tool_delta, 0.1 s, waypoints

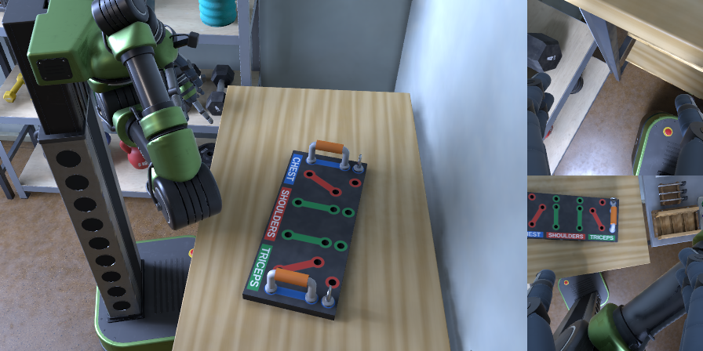R -163 713 916, 37 91 -18, -15 -13 -98, 126, tips 0 -75 146, 12 74 147, -12 74 147. L -238 1337 1664, 44 86 26, 33 11 -94, 126, tips 0 75 145, 12 -74 147, -12 -74 147. Base. Camera 2122, -1 72 70, 100 1 0

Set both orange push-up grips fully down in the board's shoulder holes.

R517506459500500500500 L522495461500500500500 B500501500
